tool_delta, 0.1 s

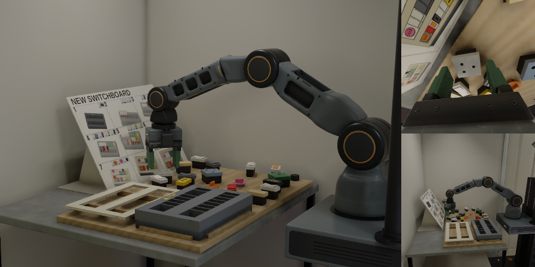R -101 431 1867, 0 100 0, 95 0 30, 63. Base. Camera 504, 0 18 98, 100 -1 0

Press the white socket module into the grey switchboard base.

R500500512 B500500500
